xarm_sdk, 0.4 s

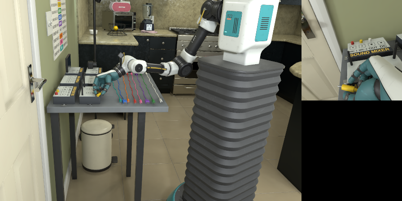R 565 -337 908, 52 52 -68, 71 -71 0, 10, tips 15 29 124, 15 64 125, 6 43 74, -10 40 66, -22 39 60. Base. Camera 1088 828 1338, -55 -76 -34, -82 56 6
arm.set_servo_cartesian([565.2, -337.3, 908.0, -179.9, -47.1, 44.9])
arm.set_gripper_position(84)
arm.move_thumb(15.0, 29.2, 124.0)
arm.move_index(15.3, 64.0, 125.3)
arm.move_middle(6.1, 43.4, 74.4)
arm.move_ring(-10.0, 40.5, 66.1)
arm.move_little(-21.6, 38.9, 59.5)
base.move(0.0, 0.0, 0.0)

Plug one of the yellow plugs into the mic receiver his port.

arm.set_servo_cartesian([564.1, -336.7, 902.4, -179.9, -47.0, 44.8])
arm.set_gripper_position(85)
arm.move_thumb(14.9, 29.2, 124.0)
arm.move_index(14.8, 64.2, 125.4)
arm.move_middle(6.0, 43.3, 74.3)
arm.move_ring(-10.0, 40.6, 65.6)
arm.move_little(-21.4, 38.9, 59.6)
base.move(0.1, 0.0, 0.0)
